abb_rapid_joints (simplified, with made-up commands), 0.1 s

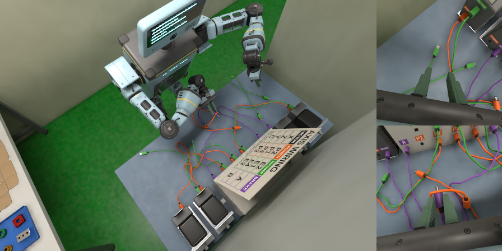R joints 91 1 -89 119 27 -115 101, 397 62 128, 69 2 -73, 3 -100 0, 16. L joints 125 73 -102 129 67 -88 91, 448 378 173, 35 24 -91, 58 -82 0, 31. Torso joints 440. Base. Camera 808 -385 1198, -37 23 -90, 64 77 -7
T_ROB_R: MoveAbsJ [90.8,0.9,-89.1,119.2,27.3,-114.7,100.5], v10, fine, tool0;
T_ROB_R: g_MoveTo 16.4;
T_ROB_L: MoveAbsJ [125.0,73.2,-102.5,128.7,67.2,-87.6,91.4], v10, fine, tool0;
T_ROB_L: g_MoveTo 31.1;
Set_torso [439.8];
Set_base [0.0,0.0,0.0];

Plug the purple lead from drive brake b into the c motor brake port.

T_ROB_R: MoveAbsJ [96.6,8.3,-90.8,126.6,33.4,-112.9,104.7], v300, fine, tool0;
T_ROB_R: g_MoveTo 8.7;
T_ROB_L: MoveAbsJ [125.1,73.2,-102.5,128.7,67.3,-87.7,91.4], v20, fine, tool0;
Set_base [-0.2,0.3,0.0];
